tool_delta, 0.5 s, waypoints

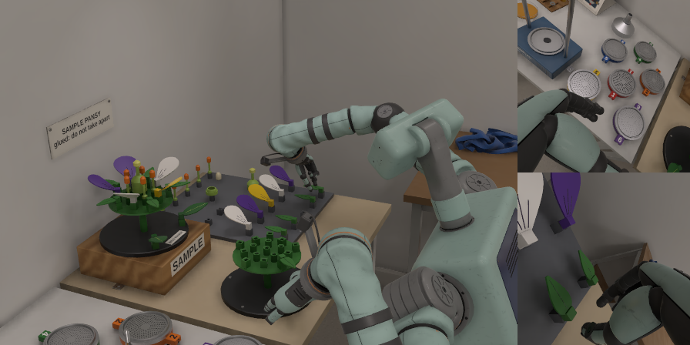R 130 836 1784, 32 94 -15, 42 1 91, 13, tips 13 21 104, 13 58 106, 6 36 62. L 35 641 960, 5 48 88, 73 -62 30, 81, tips 13 10 103, 18 -89 104, 3 -89 105. Base. Camera 1680, -1 41 91, 100 3 0

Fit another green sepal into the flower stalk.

R515500539500501501499t500500500i500500500m500500500 L500500500 B500500500
